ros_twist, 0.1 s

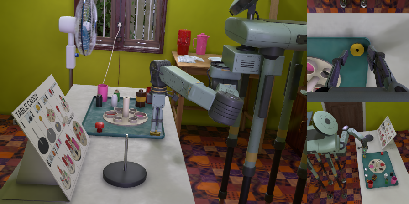R 506 58 851, 0 0 -100, 0 100 0, 54. Base. Camera 606 1415 1401, -6 -95 -31, -100 4 7

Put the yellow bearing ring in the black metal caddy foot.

twist: {linear: {x: 0.008, y: 0.002, z: -0.087}, angular: {x: 0.00, y: 0.00, z: 0.00}}
gripper: {position: 0.054}
cmd_vel: {linear: {x: 0.000, y: 0.000}, angular: {z: 0.00}}
